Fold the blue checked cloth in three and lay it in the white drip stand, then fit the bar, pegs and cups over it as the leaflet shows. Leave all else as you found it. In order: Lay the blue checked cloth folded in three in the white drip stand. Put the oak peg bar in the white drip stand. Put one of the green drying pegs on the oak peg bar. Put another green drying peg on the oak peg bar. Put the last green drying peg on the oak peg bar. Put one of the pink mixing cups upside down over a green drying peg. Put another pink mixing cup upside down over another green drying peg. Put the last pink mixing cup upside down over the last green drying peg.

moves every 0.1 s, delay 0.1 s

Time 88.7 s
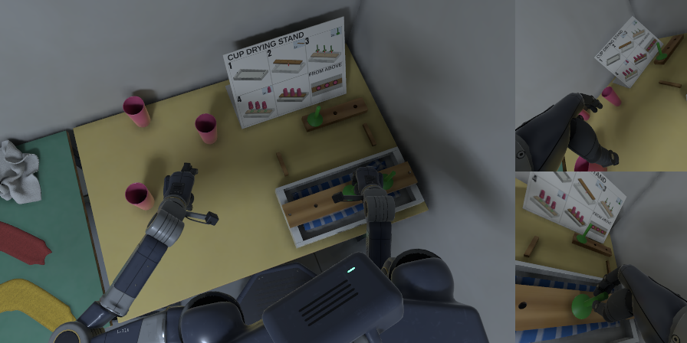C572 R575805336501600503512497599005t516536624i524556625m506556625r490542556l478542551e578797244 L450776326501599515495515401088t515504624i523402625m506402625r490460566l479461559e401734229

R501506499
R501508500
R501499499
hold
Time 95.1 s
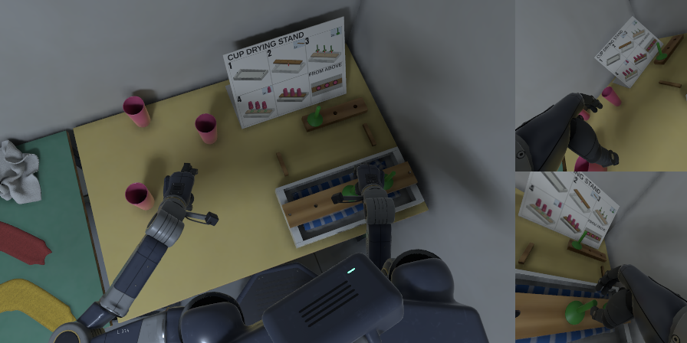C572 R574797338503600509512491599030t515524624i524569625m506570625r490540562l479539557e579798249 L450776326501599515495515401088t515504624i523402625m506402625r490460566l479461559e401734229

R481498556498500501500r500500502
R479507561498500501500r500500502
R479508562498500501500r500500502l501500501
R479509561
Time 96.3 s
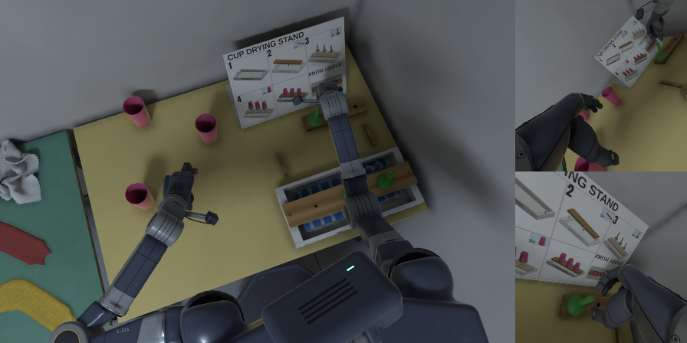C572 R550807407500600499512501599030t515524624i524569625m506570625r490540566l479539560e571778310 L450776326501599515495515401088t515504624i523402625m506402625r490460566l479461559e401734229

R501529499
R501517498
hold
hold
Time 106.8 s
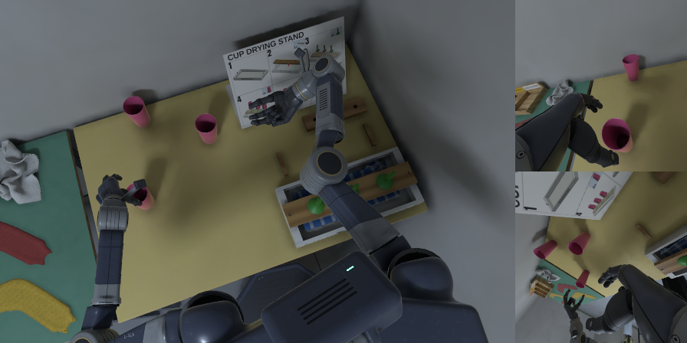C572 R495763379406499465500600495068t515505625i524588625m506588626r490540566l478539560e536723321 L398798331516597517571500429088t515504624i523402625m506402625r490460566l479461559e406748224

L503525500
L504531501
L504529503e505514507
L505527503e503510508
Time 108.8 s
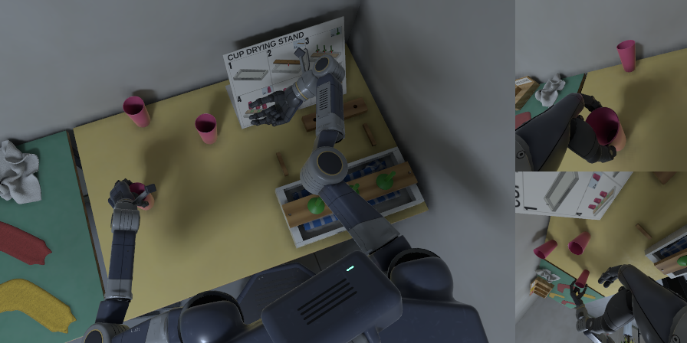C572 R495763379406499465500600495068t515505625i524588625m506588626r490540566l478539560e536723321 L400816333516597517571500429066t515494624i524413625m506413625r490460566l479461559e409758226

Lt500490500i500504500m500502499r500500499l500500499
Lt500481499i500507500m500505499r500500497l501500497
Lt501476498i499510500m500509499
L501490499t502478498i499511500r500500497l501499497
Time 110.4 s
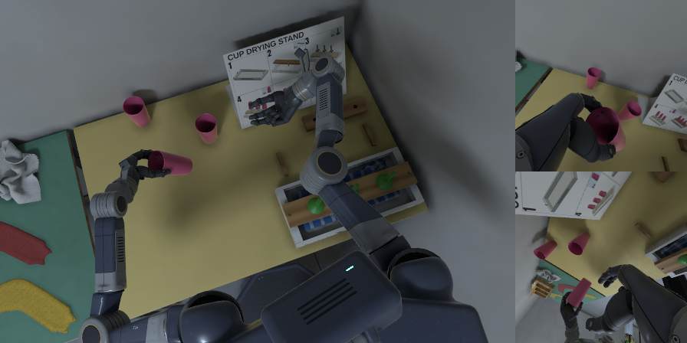C572 R495763380406498466500600494068t515505625i524588625m506588626r490540566l478539560e536723321 L427779348571560535562469428063t515492624i524414625m506414625r490459557l478459552e409758233

L537484520508498473500e514523514
L537483519509499473500e518526515
L538484519509499473500e521527515
L536486518508498475500e521525515
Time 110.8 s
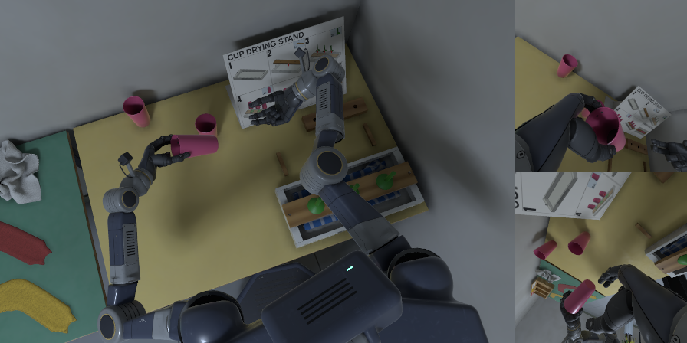C572 R495763380406498466500600494068t515505625i524588625m506588626r490540566l478539560e536723321 L444771357588523542548456424063t515492624i524414625m506414625r490457556l478458551e415769239

L532487516507498478500
L526489513506499483500
L519492509505500487500
L512495505503499492500
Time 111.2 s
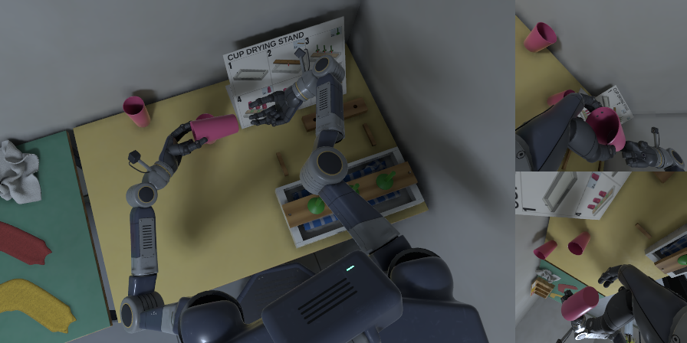C572 R495763380406498466500600494068t515505625i524588625m506588626r490540566l478539560e536723321 L457764365589489544534450420063t515492624i524414625m506414625r490457556l478458551e424778244

hold
L502498499500500499500
hold
hold
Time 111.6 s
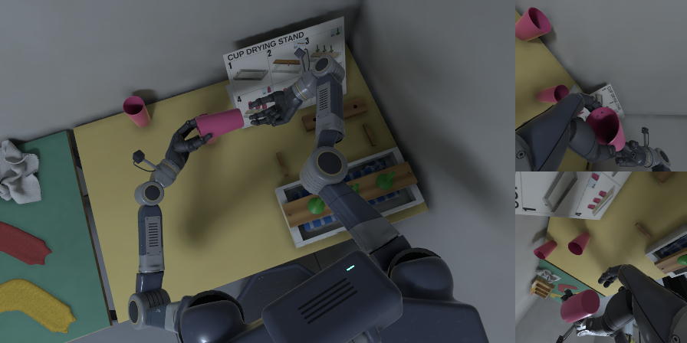C572 R495763380406498466500600494068t515505625i524588625m506588626r490540566l478539560e536723321 L460763367587481545531450419063t515492624i524414625m506414625r490457556l478458551e426780246

R492500495
R482501491499500501500
R478500489
R479499490
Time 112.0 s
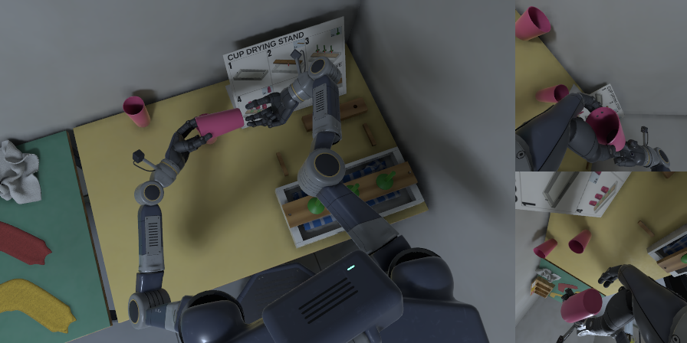C572 R491763378406498466500600493068t515505625i524588625m506588626r490540566l478539560e534723319 L460763367587481545530450419063t515492624i524414625m506414625r490457556l478458551e426780246

R481499491
R484499493e496498497 L502499499
R491499495
hold
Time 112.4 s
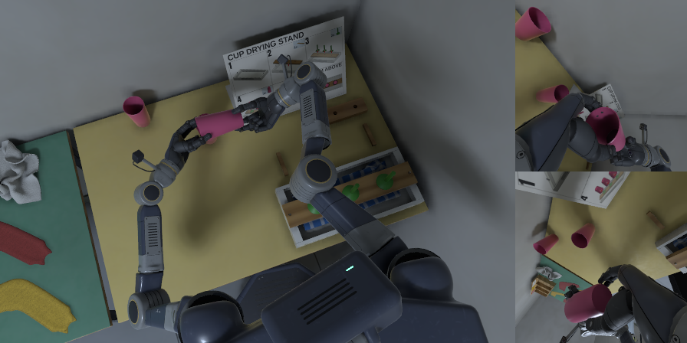C572 R482763375406497466500600493068t515505625i524588625m506588626r490540566l478539560e530723316 L460763366587481545530450419063t515492624i524414625m506414625r490457556l478458551e426780246

hold
hold
Rt500502500i500495500m500496500
Rt500509500i500488500m500488500
Ri500488500m500488500
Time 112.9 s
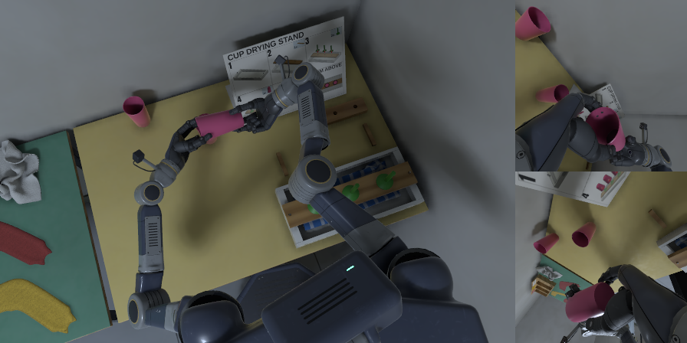C572 R481763374406497466500600493067t515505625i524587625m506587626r490540566l478539560e529722316 L460763367588481545530450419063t515492624i524414625m506414625r490457556l478458551e426781246

Rt500509499i500495500m500495499
Rt500501499i500499500
Rt501509499i499496499m500495498r500500498l501501498
Rt501516499i499491499m500491498r500500497
Rt501519498i499490499m500490498r500500497l501501497
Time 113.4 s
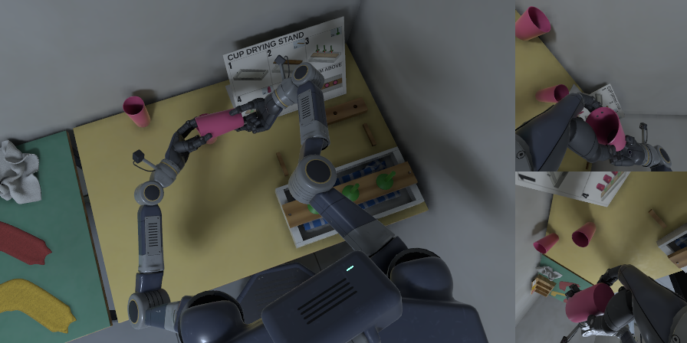C572 R481763374406497466500600493053t515510624i524579625m506579625r490540565l479539558e529722316 L460763367588481545530450419063t515492624i524414625m506414625r490457556l478458551e426781246

Rt501521498i499488499m500488498r500500497
Rt501521497r500500497l501500498
Rr500500497l500500498
Rr500500497l500500498
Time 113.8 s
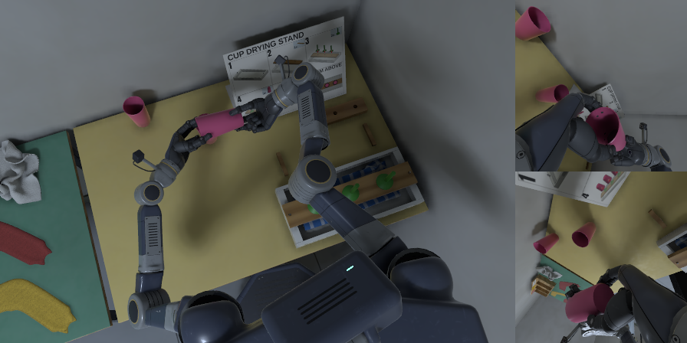C572 R481763374406497466500600493052t515511624i524578626m507578625r490540561l479540556e529722316 L460763367587481545530450419063t515492624i524414625m506414625r490457556l478458551e426781246

hold
Rr500501497l500501498 Lt502483499i498509500m500507499
Lt500494500i499503500m500502500
Lt500501500i500499500m500499500
Rr500501499l500501498 Lt500502500i501498500m500498500
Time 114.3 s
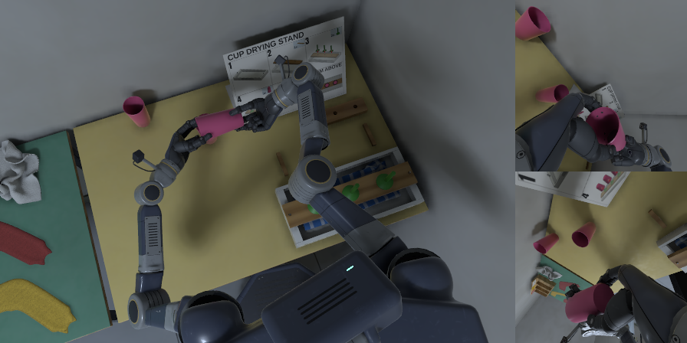C572 R481763374406497466500600493052t515511624i524578626m507578625r490541557l478541552e529722316 L460763367587481545530450419064t516493625i524414625m506414626r490457556l478458551e426781246

Lt500503500i500497500m500497500
Lt500504500i500496500m500496500
Rr500502499 L501499499t500510500i500490500m500490500r500502504l501502503
Lr500501503l501503504
Lr500502506l500501503
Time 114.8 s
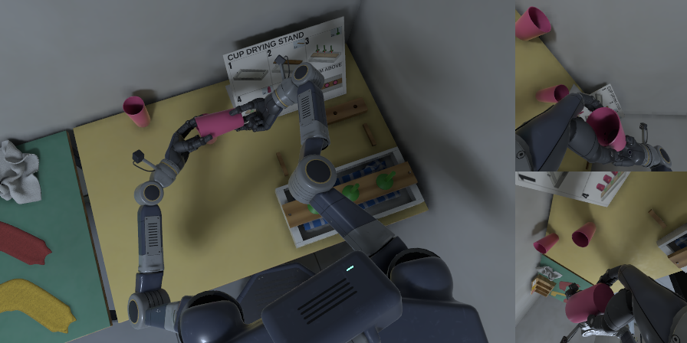C572 R481763374406497466500600493052t515511624i524578626m507578625r490543556l478542551e529722316 L460763367587481545530450419082t515502625i524404626m506405626r490458558l478459553e426781246

Lr500500504l500501502
Lr500500504l500500502
Lr500500502
L500499498r500500502l500500502
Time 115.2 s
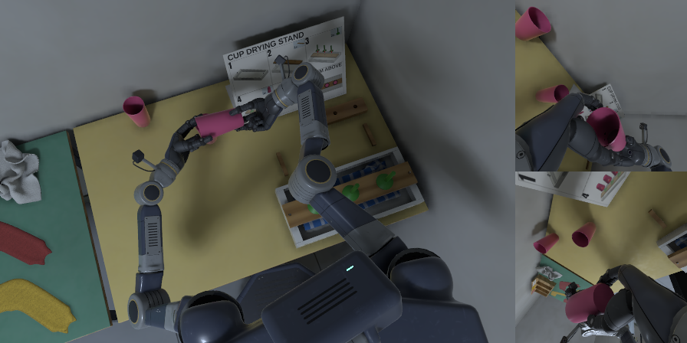C572 R481763374406497466500600493052t515511624i524578626m507578625r490543556l478542551e529722316 L460763367587481545530450419088t515505624i524402626m506402626r490459563l478460556e426781246

L498499498r500500502
R504499500 L495499497l500500502
R517499504 L487499493r500501501
R532500507502499499500 L479499491500500502500r500501501
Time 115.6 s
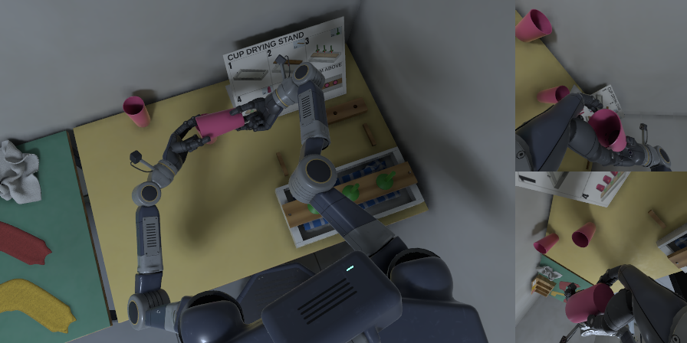C572 R482763375406497466500600493052t515511624i524578626m507578625r490543556l478542551e529722316 L458763366588481544530450419088t515505624i524402626m506402626r490459565l478460558e426781245

R547499502507496494500 L478502497498500510500l501500501e486486500
R556497494513492489500 L482506505496500518500e477476507
R559495487516490485500 L490510511494500523500e475471513
R560495484518489484500e490487490 L499512516493500526500l500501501e476468519
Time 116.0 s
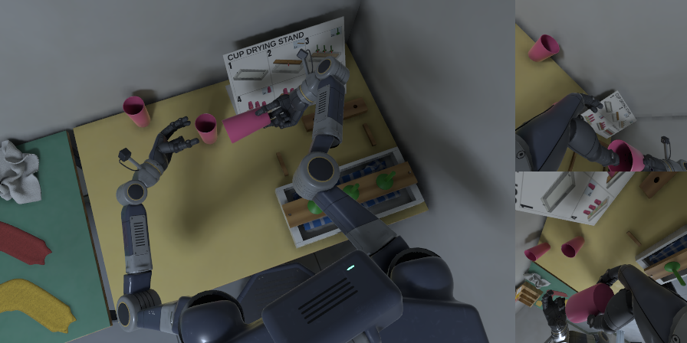C572 R503764375409513460511599507052t515511624i524578626m507578625r490543556l478542551e531721317 L448766366589499545539453421088t515505624i524402626m506402626r490460566l479460559e421775245

R560495483519488483500e490476489 L502512518494500527500e478465524
R560495482519488483500e492469488 L504512519494500527500
R560495481518488482500e491478487 L504512519493500527500
R560496481518487482500e489491486 L504512519493500528500
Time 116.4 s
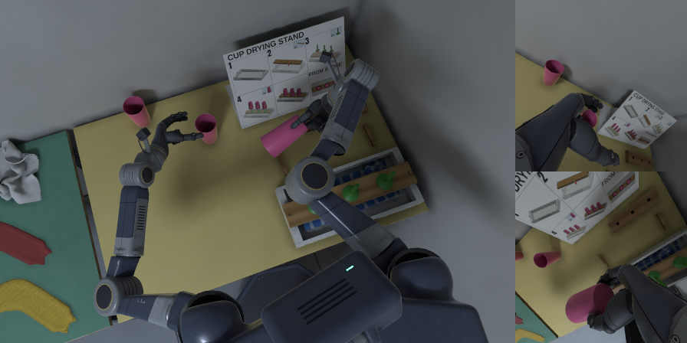C572 R529763368424546455531588537052t515511624i524578626m507578625r490543556l478542551e526712312 L449773374582538543556465425088t516505624i524402626m506402626r490460566l478461560e412761254

R560496481519487482500e489501488 L504513519493499528500
R560496481519488482500e489507489 L505513519494499527500
R560497481519488482500e490510491 L505513519494500527500
R560497481518488482500e493510494 L505515519493500527500
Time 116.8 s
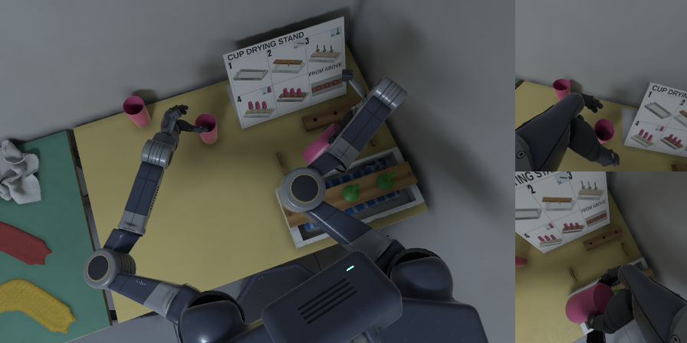C572 R556763360448576461543563565052t515511624i524578626m507578625r490543556l478542551e521711306 L449781383559572537567483428088t516505624i524402626m506402626r490460566l478461560e410747268

R559498480518488483500e496515498 L505523517494499524500
R559498480519488483500e499519502 L505532513496499519500
R559498480519489482500e504515506 L503533507498500511500
R558499480518489482500 L501528501
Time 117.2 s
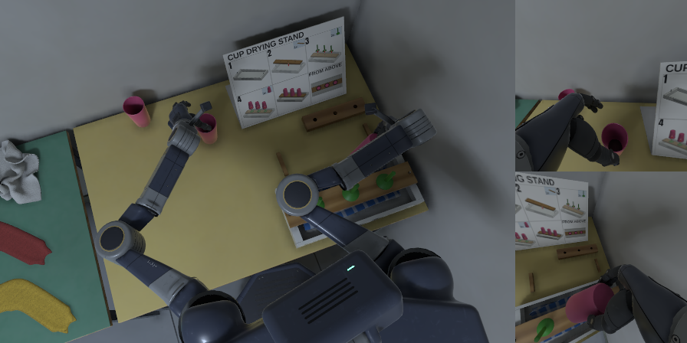C572 R582762353475594479542530586052t515511624i524577626m507578625r490543556l478542551e519717305 L450793390533589531570499429088t516505624i524402626m506402626r490460566l478461560e417741282

R553506481516490484500 L500516498
R545514484514491487500 L501505498
R527522490508494492500
R511524496503498496500
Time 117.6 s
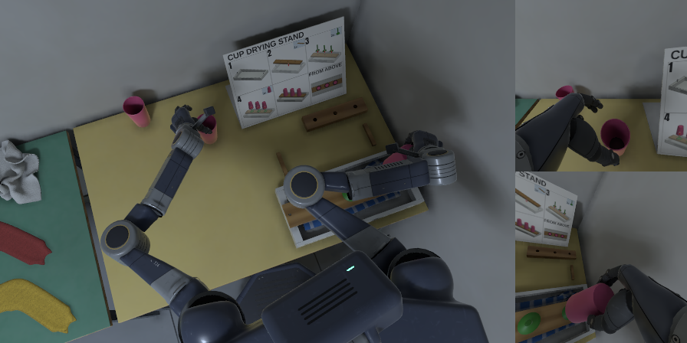C572 R604767347498600499533502594052t515511624i524577626m507577625r490543556l478542551e524722311 L449799390532590531570500428088t516505624i524402626m506402626r490460566l478461560e418745283

R502516499
hold
R499500498 L500499498
hold
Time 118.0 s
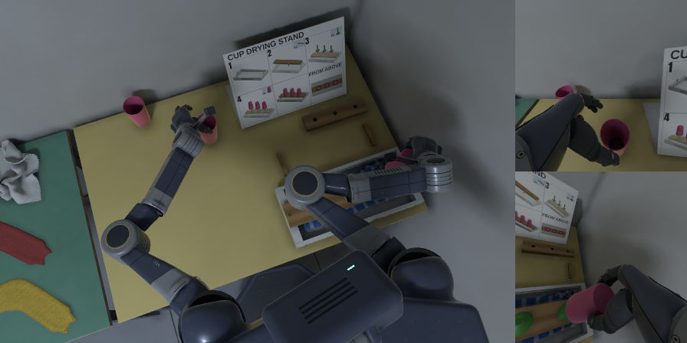C572 R605772346500600500532500595052t515511624i524577626m507577625r490543556l478542551e525727312 L449799390532590531570500429088t516505624i524402626m506402626r490460566l478461560e419745283

hold
hold
R500499500
R499499501e500496499
hold
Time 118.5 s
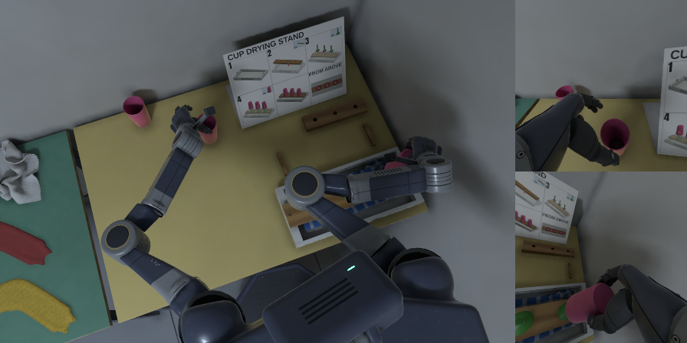C572 R605772346500600500532500595052t515511624i524577626m507577625r490543556l478542551e525727312 L449799390532590531570500429088t516505624i524402626m506402626r490460566l478461560e418745283

hold
hold
hold
R503513500499500502500 L503512500
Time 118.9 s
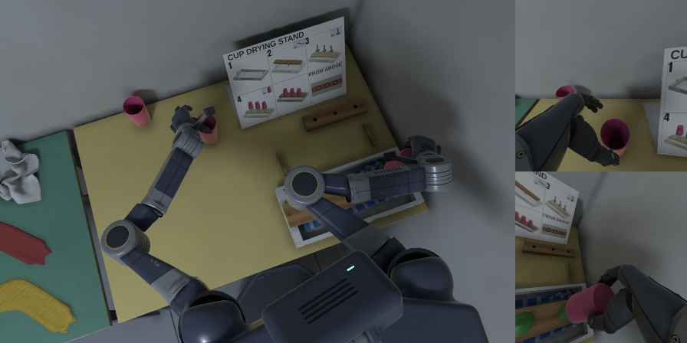C572 R604772347500600500532500595052t515511624i524577626m507577625r490543556l478542551e525726311 L449799390532590531570500429088t516505624i524402626m506402626r490460566l478461560e418745283

R504527501499500503500 L504525502
R504536501499500502500 L506530505
R503539501e503518500 L508528506
R501541499 L509524506
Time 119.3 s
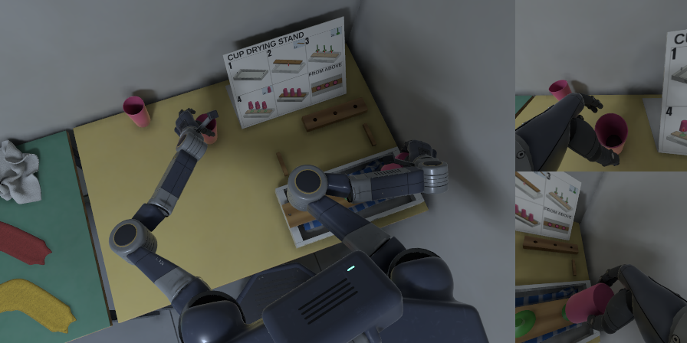C572 R605785347497600498532503595052t515511624i524577626m507577625r490543556l478542551e527732313 L451809392532590530570499428088t516505624i524402626m506402626r490460566l478461560e421750284

R500539498 L507519505
R500530498 L504510502
R500521499 L502503500
R500514499e501505499
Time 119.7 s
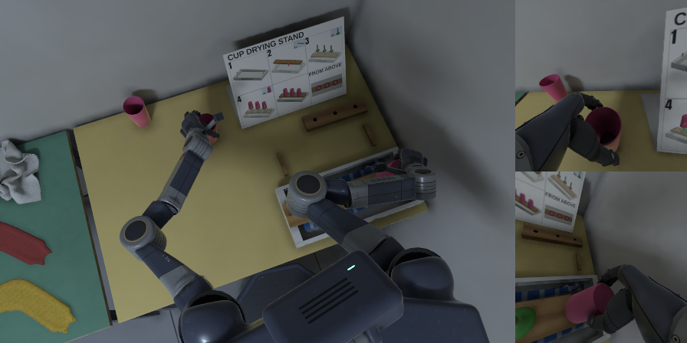C572 R605800347497600498532503595052t515511624i524577626m507577625r490543556l478542551e527740312 L454816394532590530570500428088t516505624i524402626m506402626r490460566l478461560e426754287

R500510499 Le501497503
R501505499
hold
L501500499500500501500
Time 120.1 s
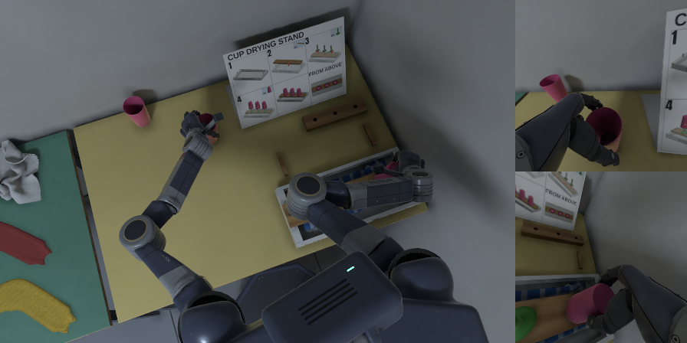C572 R605803347497600499532502595052t515510624i524577626m507577625r490543556l478542551e527742311 L453816394532590531570500429088t516505624i524402626m506402626r490460566l478461560e426753287

hold
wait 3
R501500499500500500500
hold
hold
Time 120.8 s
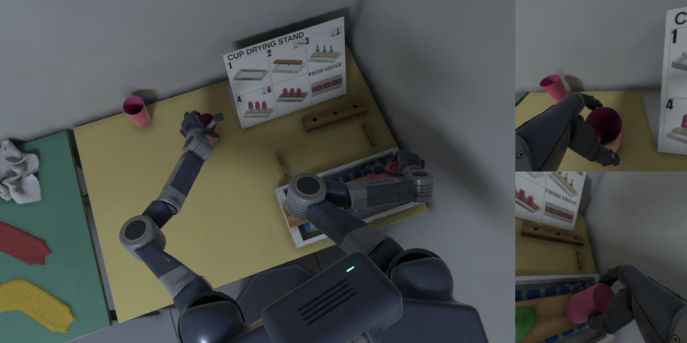C572 R605803347497600499532502595052t515510624i524577626m507577625r490543556l478542551e527742311 L453816394531590531570500429088t516505624i524402626m506402626r490460566l478461560e426753287

hold
R501500499
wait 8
Rt501514499i499494499m500494499 Lt499493500i500506500m500506500
Rt500502500i500499500m500499500 Lt499488500i500511500m500511500
Rt500499500i500501500m500501500 Lt500489500i500511500m500511500
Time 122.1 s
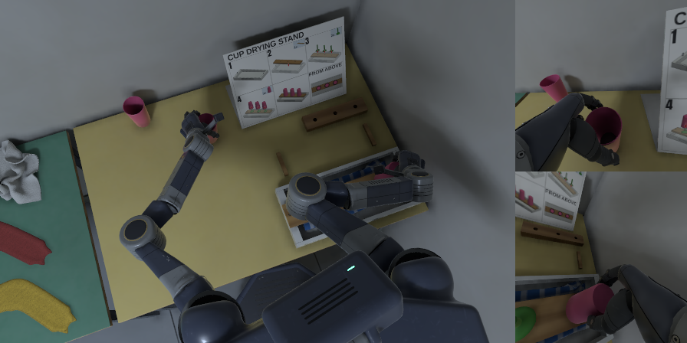C572 R605803347497600499532502595052t515510624i524577626m507577625r490543556l478542551e527742311 L453816394531590531570500429084t515503625i524404626m506404626r490460566l478461560e426753287

Rt500498500i500502500m500502500 Lt500490500i500511500m500512500
Rt500497500i500504500m500504500 Lt500497500i499501500m500502500
Rt500495500i500509500m500508500r500499501l500499501 Lt500489500i499503500m500503499r500500498l501499498
Rt500495500i500509500m500509500r500499502 Lt501480499i499506500m500506499r500500497
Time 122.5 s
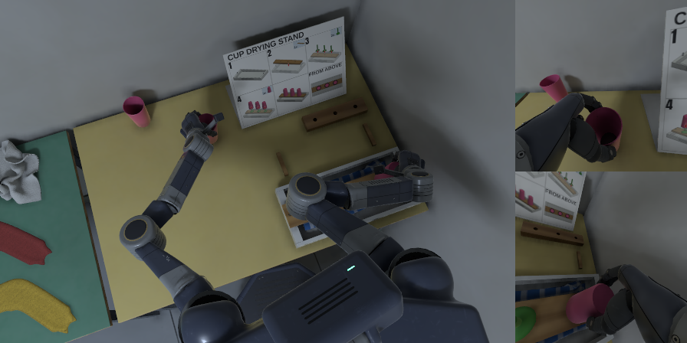C572 R605803347497600499532502595058t515507624i524580626m507580625r490543556l478542551e527742311 L453816394531590531570500429065t515495625i524414626m506415626r490460566l478461560e426753287

Rt500499500r500498506l501498505 Lt501480499i499509500m500508499r500500497l501500497
Rt500502500r500499504l501499504 Lt501479498i499511499m500511498r500500497l501500497
Rr500499506l501499506 Lr500500497
R501494499r500499505 L501493499r500500497l500500498
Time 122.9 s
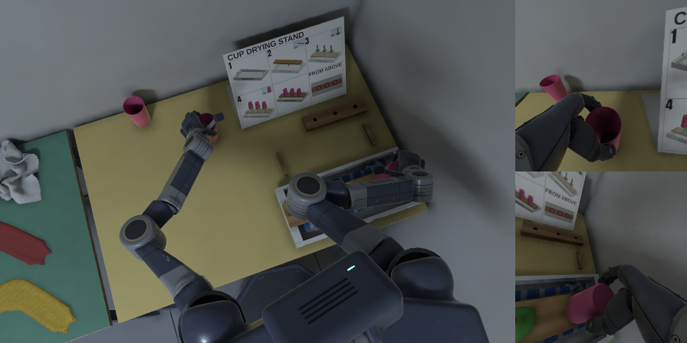C572 R605803347497600499532502595070t515504624i524588626m507588625r490541561l478540555e527742311 L453816394531590531570500429063t515492625i524414626m506414625r490460563l479461557e426753287

R501481499500500501500r500499503l500499503 L501479499r500500497l500500498
R498467500499501502500r500500502 L501463498501500499500
R491456503497502505500l500500501e495466504 L503450497501500495500r500499497l500499498e488479498
R479455507495505509500e493458500 L507450493501500490500e486480494
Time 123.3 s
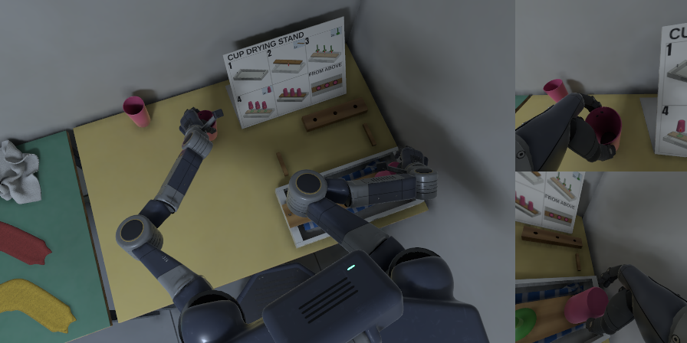C572 R605795348496600498533503594069t515505624i524588626m507588625r490540565l479539559e527738312 L454808394531590531570500429063t515492625i524414625m506414625r490460559l479461554e424750287

R466466513491509516500 L513463489503500482500
R456478517489511520500 L517478486504500475500r499499499l500499499
R452484519488511521500 L519487486504500473500
R451486519487511522500 L520492486504500473500e496522479
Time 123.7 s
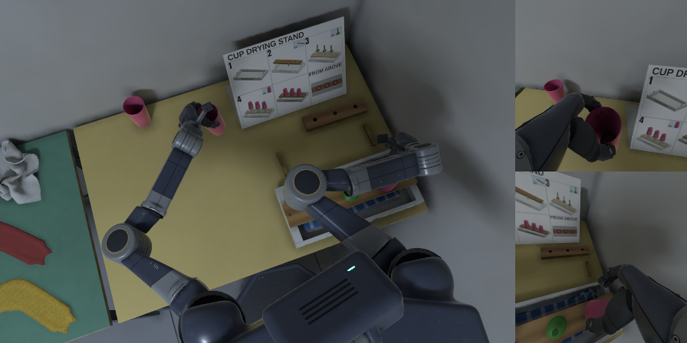C572 R590780353474596489541521589069t515505624i524588626m507588625r490541566l479539560e524721310 L459792390553578535568485429063t515492625i524414625m506414625r490459557l479459552e418748281

R452486518487512522500 L521493486504500473500r500499499l500499499e499524479
R453485517488512522500 L521493486505500473500e502527478
R452486517488512522500 L521493485505500473500e506529479
R452486517488512522500 L521493485504500472500e510530480
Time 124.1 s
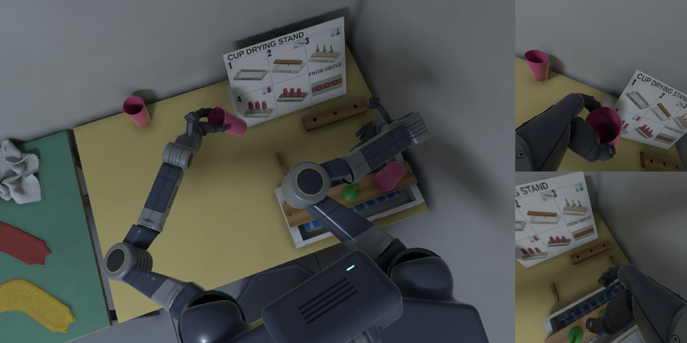C572 R567773361442579479543551575069t515505624i524588626m507588625r490541566l479539560e524711309 L469787384579548539558464427063t515492625i524414625m506414625r490458556l478458551e417759271

R451486518488512522500 L522494486504500472500e515531481
R454487517489512522500 L522494486504500473500
R459489514490511519500 L523494486505500473500
R466491511492509516500e505492502 L523494486505500473500
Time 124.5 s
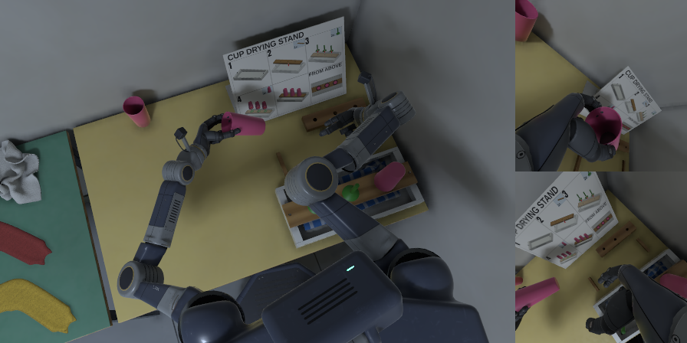C572 R545766369417552480534576556069t515505624i524588626m507588625r490541566l479539560e526704310 L478783379591510541540448425063t515492625i524414625m506414625r490458556l478458551e423773261

R475493508494506512500 L524494486504500473500
R484495505496504508500 L524493486504500473500
L525493486504500474500
R499499500500501501500 L524494487504500475500
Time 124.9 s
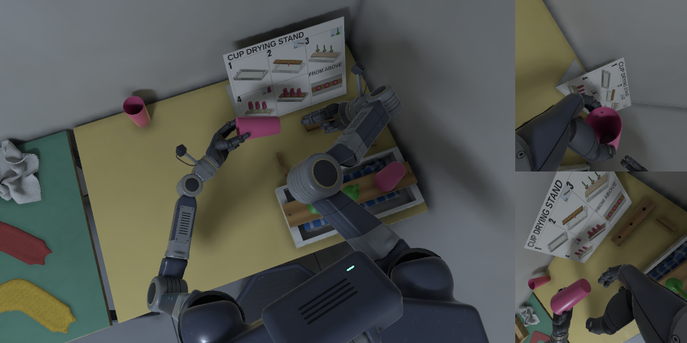C572 R532763373407534484524586545069t515505624i524588626m507588625r490541566l479539560e528702310 L488779373587471541517441421063t515492625i524414625m506414625r490458556l478458551e439788253

R501499499 L521495488504500478500
L516496490503500482500
L511496493502500487500
L508497495502500492500
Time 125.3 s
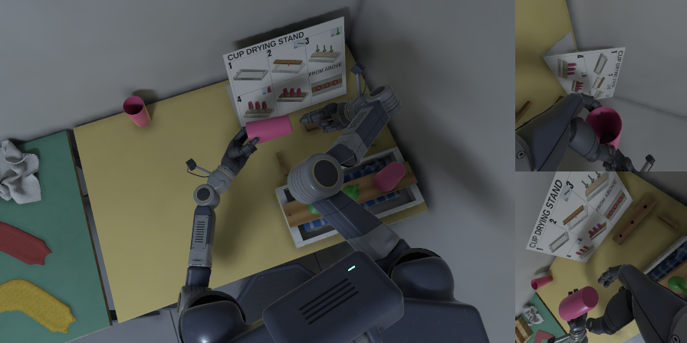C572 R532762373407533485523586544069t515505624i524588626m507588625r490541566l479539560e527702310 L496776368572442539498443418063t515492625i524414625m506414625r490458556l478458551e455795248

L504499497501500496500
hold
hold
hold
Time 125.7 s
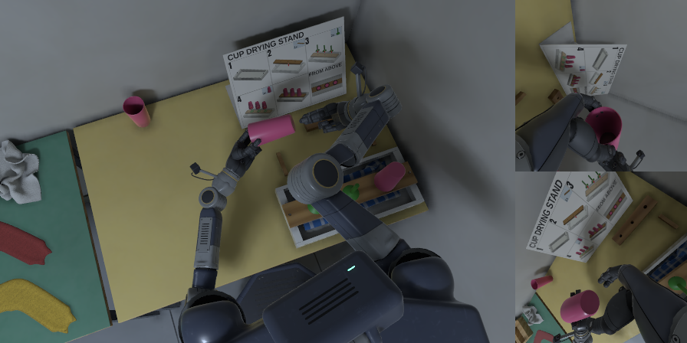C572 R532763373407533485523586545069t515505624i524588626m507588625r490541566l479539560e527702310 L498775367567436538494444417063t515492625i524414625m506414625r490458556l478458551e458796247

hold
hold
R501499498
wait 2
R491503498500499500500
R481506497
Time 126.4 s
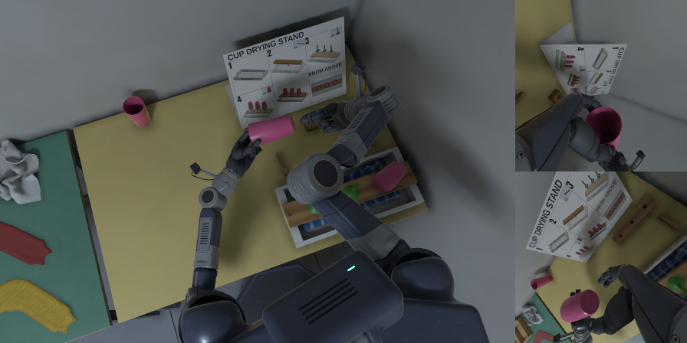C572 R532762373407533485524586545069t515505624i524588626m507588625r490541566l479539560e527702310 L498775367567436538494444417063t515492625i524414625m506414625r490458556l478458551e458796247

R477508496500499499500
R478507495e491503491
R480507495e493501492
R483506496
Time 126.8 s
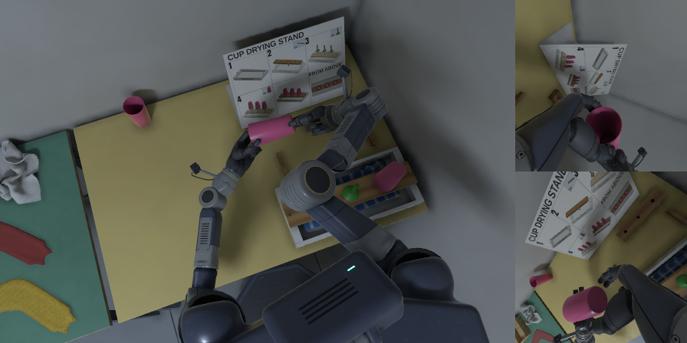C572 R523766372407534483524586545069t515505624i524588626m507588625r490541566l479539560e523703306 L498775367567436538494444417063t515492625i524414625m506414625r490458556l478458551e458796247

R490503497
hold
hold
hold
